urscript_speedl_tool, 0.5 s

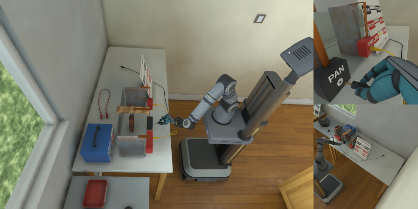R 92 1002 698, -74 66 -12, -13 3 99, 2, tips 13 31 104, 14 52 106, 6 38 53. Base. Camera 1906, 5 76 65, 100 -7 0

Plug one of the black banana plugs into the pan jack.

speedl(in_tool([0.006, -0.004, 0.019, -0.16, -0.03, 0.10]), a=5)
rq_move(255)
set_thumb([0.000, 0.000, 0.000])
set_index([0.000, 0.000, 0.000])
set_middle([0.000, 0.000, 0.000])
set_base([0.000, 0.000, 0.000])
